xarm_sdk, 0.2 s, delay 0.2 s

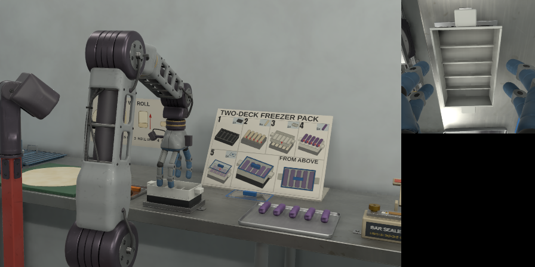R 742 30 85, 1 0 -100, 100 0 1, 105, tips 18 -61 147, 18 60 147, -18 61 147, -18 -61 146. Base. Camera -554 -595 432, 91 38 -14, 39 -92 3
arm.set_servo_cartesian([741.5, 29.7, 85.3, 179.6, -0.1, 90.2])
arm.set_gripper_position(706)
arm.move_thumb(18.4, -60.6, 147.2)
arm.move_index(18.4, 60.1, 146.7)
arm.move_middle(-18.4, 60.5, 146.6)
arm.move_ring(-18.4, -60.9, 146.5)
base.move(0.0, 0.0, 0.0)

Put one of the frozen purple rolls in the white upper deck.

arm.set_servo_cartesian([741.4, 29.5, 90.1, 179.7, -0.1, 90.2])
arm.set_gripper_position(712)
arm.move_thumb(18.4, -60.6, 146.2)
arm.move_index(18.4, 60.4, 146.6)
arm.move_middle(-18.4, 61.4, 146.5)
arm.move_ring(-18.4, -61.9, 146.4)
base.move(0.0, 0.2, 0.0)
